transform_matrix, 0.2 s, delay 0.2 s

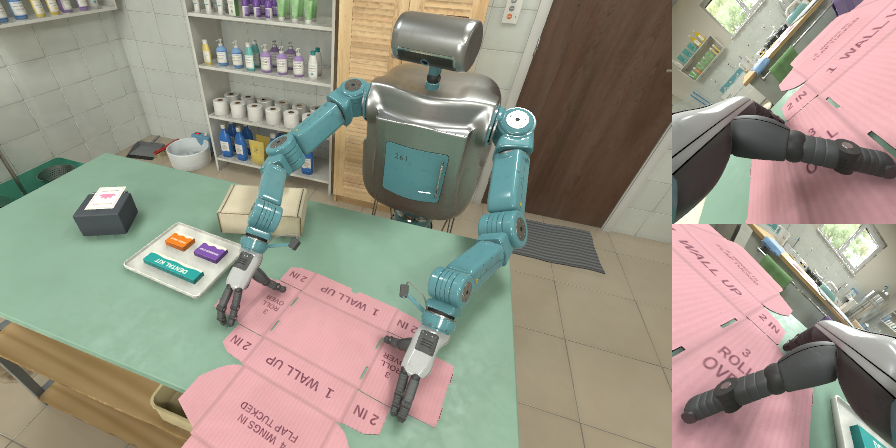R 772 -206 782, 19 2 -98, 98 2 19, 96, tips 72 -31 98, 21 102 125, 4 107 125. L 780 199 780, 22 0 -97, -97 1 -22, 96, tips 86 26 91, 21 -103 125, 4 -107 125. Base. Camera 1150 207 1465, -70 -33 -63, -45 89 3
right matrix: -0.021 0.982 0.187 0.772 1.000 0.018 0.018 -0.206 0.014 0.188 -0.982 0.782; gripper: 0.096; thumb: 0.072 -0.031 0.098; index: 0.021 0.102 0.125; middle: 0.004 0.107 0.125
left matrix: -0.006 -0.974 0.225 0.780 -1.000 0.006 -0.005 0.199 0.003 -0.225 -0.974 0.780; gripper: 0.096; thumb: 0.086 0.026 0.091; index: 0.021 -0.103 0.125; middle: 0.004 -0.107 0.125
base: 0.000 0.000 0.000

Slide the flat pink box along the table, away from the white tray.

right matrix: -0.021 0.983 0.181 0.770 1.000 0.021 0.003 -0.203 -0.001 0.181 -0.983 0.778; thumb: 0.076 -0.027 0.099; index: 0.022 0.107 0.124; middle: 0.005 0.106 0.126
left matrix: -0.006 -0.980 0.198 0.780 -1.000 0.005 -0.003 0.198 0.002 -0.198 -0.980 0.777; thumb: 0.094 0.024 0.083; index: 0.022 -0.107 0.123; middle: 0.004 -0.105 0.126
